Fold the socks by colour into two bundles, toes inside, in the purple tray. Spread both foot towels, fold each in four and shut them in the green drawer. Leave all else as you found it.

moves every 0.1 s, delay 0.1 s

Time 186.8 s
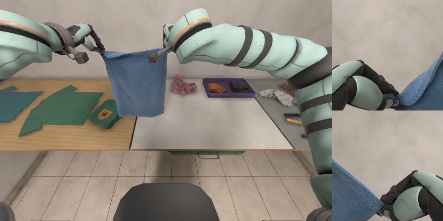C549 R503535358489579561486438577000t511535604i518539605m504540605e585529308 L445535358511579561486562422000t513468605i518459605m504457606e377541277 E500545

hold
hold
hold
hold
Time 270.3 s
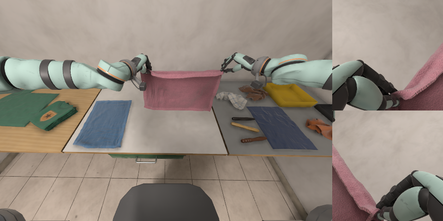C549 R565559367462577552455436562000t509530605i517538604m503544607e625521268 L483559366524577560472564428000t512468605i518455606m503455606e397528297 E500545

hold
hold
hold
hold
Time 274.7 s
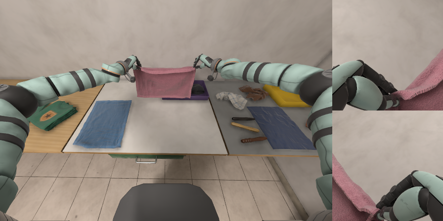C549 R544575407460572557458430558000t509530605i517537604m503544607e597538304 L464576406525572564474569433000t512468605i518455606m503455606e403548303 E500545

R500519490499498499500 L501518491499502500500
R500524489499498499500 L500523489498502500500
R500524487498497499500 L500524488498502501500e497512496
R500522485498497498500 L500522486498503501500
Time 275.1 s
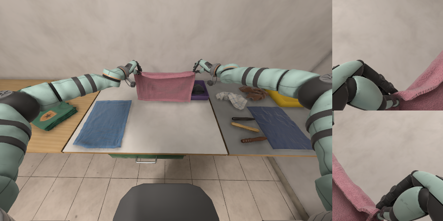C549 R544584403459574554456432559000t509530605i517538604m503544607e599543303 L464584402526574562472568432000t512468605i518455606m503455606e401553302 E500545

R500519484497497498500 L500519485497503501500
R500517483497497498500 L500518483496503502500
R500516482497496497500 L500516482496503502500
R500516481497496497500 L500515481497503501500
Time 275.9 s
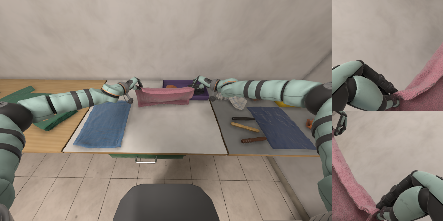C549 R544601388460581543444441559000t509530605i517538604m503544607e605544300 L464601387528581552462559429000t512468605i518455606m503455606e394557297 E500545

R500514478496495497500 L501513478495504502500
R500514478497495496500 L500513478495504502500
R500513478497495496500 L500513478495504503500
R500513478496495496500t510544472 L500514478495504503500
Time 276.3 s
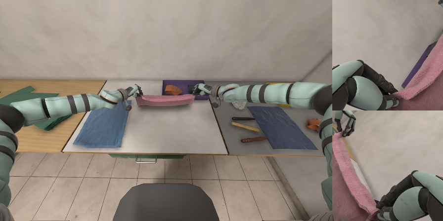C549 R544608379461585536437447557000t509530605i517538604m503544607e607542298 L464608378528585544455552427000t512468605i518455606m503455606e391555294 E500545

R500514478496495496500 L501514479495504503500
R499514478496495495500 L500514479495505503500
R500515478496494495500 L501514478496505503500
R500515477496494495500 L501515477495504504500
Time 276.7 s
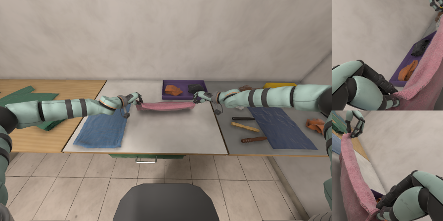C549 R544615370465589528430455555000t509530605i517538604m503543607e608541297 L464615369526589536448545427000t513468605i518455606m503455606e389554293 E500545

R499515476496494495500 L500515477495505504500
R500515476497494495500 L500515477495505504500e501494501
R500515476497494494500 L501515476494505504500e502492503
R500515476496494494500 L501514476494505504500e502491503
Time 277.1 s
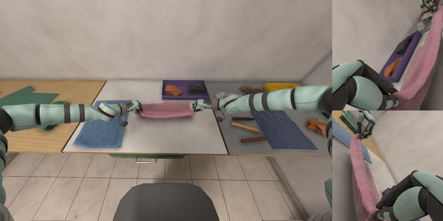C549 R545623359470593520422464551000t509530605i517538604m503543607e608541297 L464623359523593528441536428000t513468605i518455606m503455606e389552292 E500545

R499514476496493494500 L501515476495505505500e503493504
R499513477496493494500 L501514477495505505500e505494505
R500514477496494493500 L501514478494505505500e506494506
R500512478497494493500 L501512479494506505500
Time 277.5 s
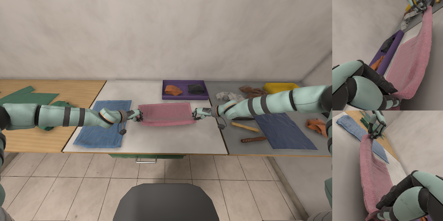C549 R545630349477597512414474544000t509530605i517538604m503543606e606539298 L465630348518596519433526430000t513468605i518455606m503455606e390550294 E500545

R500512479497493493500 L501511479494506506500
R499511479496493492500 L501510480494505507500
R499510480496493491500 L501511481494505507500
R499510481497493490500 L501510482493506507500
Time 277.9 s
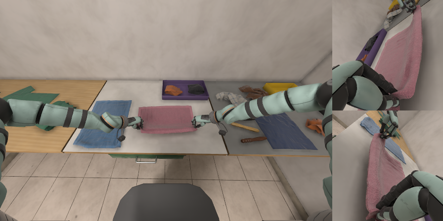C549 R545636340487599505408486536000t509530605i517538604m503543607e602537301 L465636339510599509426514435000t513468605i518455606m503455606e394546297 E500545

R499510482497493490500 L501509482493506508500
R499508484497493491500 L501508484494505508500
R500506486498494493500 L501506486495504507500
R500503491499496496500 L501503491497503504500
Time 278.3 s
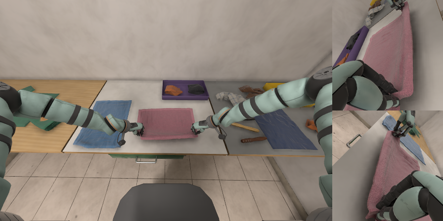C549 R545640333501600500404501527000t509530605i517538604m503543606e596534304 L465640332500600499420499440000t513468605i518455606m503455606e402540303 E500545

R500500496499499498500
R500498499
hold
hold
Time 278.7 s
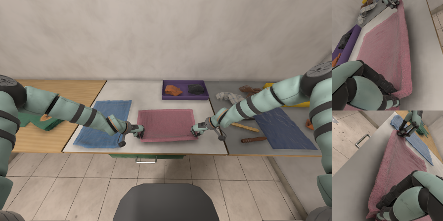C549 R545641331503600499403503525000t509530605i517538604m503543606e594533305 L465641330497600498419497442000t513468605i518455606m503455606e403540303 E500545

R499499498499499497500 L500499499497501504500
R499500498499499493500 L501499499495501508500
R499500500498500491500 L501498500493501510500
R499500499497500491500 L501498500492502511500
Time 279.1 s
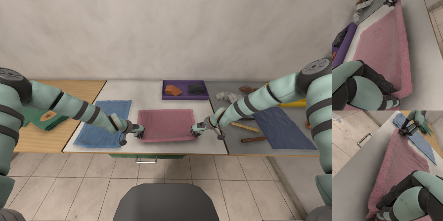C549 R545641331510599498404510524000t509530605i517538604m503543606e587530308 L465641330490599493419488443000t513468605i518456606m503455606e413533308 E500545

R499500499498499490500e473492506 L501499499493502511500
R499500499498499491500e480495505 L500499499493502511500e551483509
R500499498498500492500e484497504 L499498500494501510500e539489505
R500499498499500494500 L500498500496501508500e530494502
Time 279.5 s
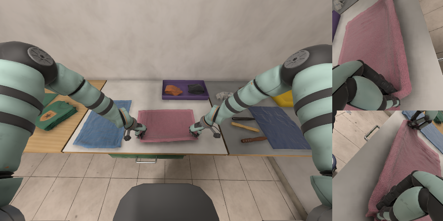C549 R544642331523597494406524523000t509530605i517537604m503543606e578527310 L465641330474595482421468448000t513468605i518456606m503456606e432525311 E500545

R499499499499499495500e490500502 L500499499497501506500e514500501
R500499500500500496500e494501502 L500499497497501504500e506502501
R500500499500500497500e499502502
Re500501500 L499499497499500501500
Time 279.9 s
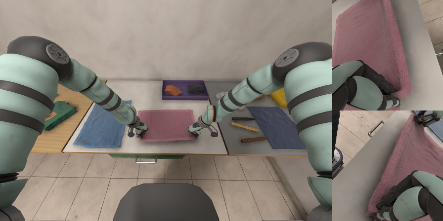C549 R544642331530595493407530522000t509530605i517537604m503543606e576527310 L465641330467592478423460451000t513468605i518456606m503456606e437524312 E500545

hold
hold
Rt509541476i498481488m501485491 Lt506461476i497527484m501513492
R501498499t506523489i499496496m500497496 Lt503478490i499512494m501502497e495505501
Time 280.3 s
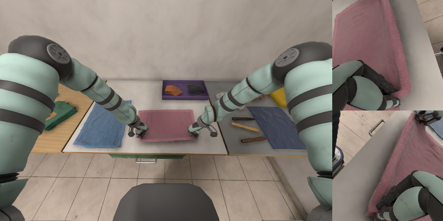C549 R544642331530595493407531522000t509530605i517537604m503543606e576527310 L465641330467592478423460451000t513468605i518456606m503456606e437524312 E500545

Rt504498498i500517502m500512499 Lt500503498i500490500m500489499e493503500
Rt503486500i501522502m500514500 Lt499515500i499484500m499486500
Rt505483500i501522501m501517500 Lt499517500i499482499m499485500
Rt502486501i501513500m500511500 Lt500515500
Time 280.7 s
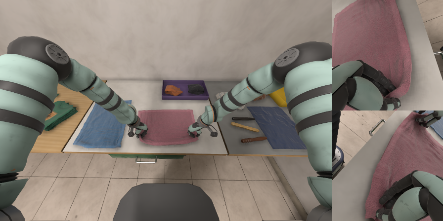C549 R545642331530595493407531522022t512522605i518557606m503557605e576527310 L464641330466592478423460451023t513478605i518442606m504442605e436524312 E500545

Rt500494500i500505500m500505500 Lt500506500i500495499m500496500
Rt500499500 Lt500501500i500500499
Ri500499500 Li500502500
Lt500499500
hold
Le493503500
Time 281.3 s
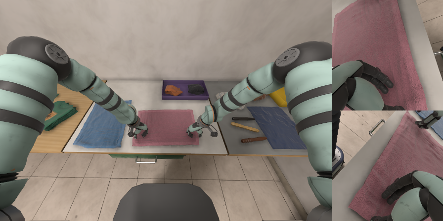C549 R545642331530595493407531522032t513517604i518562605m503562605e576527310 L465641330466591478423460451032t513483604i518438605m503438605e436525312 E500545

R501498499 Le490504500
L500498498
R500497499 Le492504500
Le491505500
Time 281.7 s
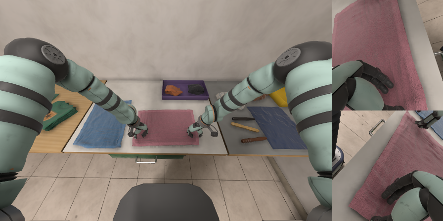C549 R545642331530595493407531522032t513517604i518561605m503562605e576527310 L465641330466591478423460451032t513483604i518439605m503438605e433526312 E500545

R500497499 L499498498e492505500
L499497498e490503499
R500495500500501501500 L500495498501499500500e490503499
R499490501501504502500 L501491500502498498500
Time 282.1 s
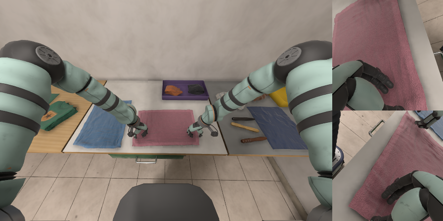C549 R545641331530595493407531522032t513517604i518561605m503562605e577526310 L464640330466592478423460450032t513483604i518439605m503438605e429526312 E500545

R499483503501506504500 L502485503503496495500e486493495
R499477505502508506500 L502479504505494493500e477492492
R498475506502510507500 L502476504505493493500e470496490
R497476505502510507500 L502477505505493493500e468500489
